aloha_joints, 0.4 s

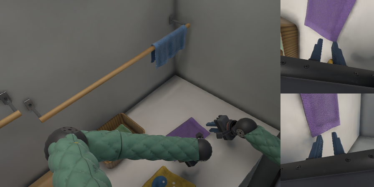R joints 9 24 -25 96 31 -44 -98, 787 -162 57, 66 39 -64, 55 33 77, 24. L joints 69 23 -116 100 31 -83 40, 686 49 56, 49 29 -82, -71 -42 -57, 24. Torso joints 936. Base. Camera 130 243 1037, 71 -9 -70, -21 -97 -10
[1.196, 0.398, -2.029, 1.751, 0.538, -1.440, 0.699, 0.21, 0.159, 0.410, -0.438, 1.675, 0.538, -0.768, -1.703, 0.22, 0.936, 0.000, 0.000, 0.000]

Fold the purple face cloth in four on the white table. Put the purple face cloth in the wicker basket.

[1.231, 0.419, -2.035, 1.755, 0.550, -1.355, 0.590, 0.24, 0.143, 0.360, -0.400, 1.712, 0.434, -0.862, -1.589, 0.24, 0.936, 0.000, 0.000, 0.000]
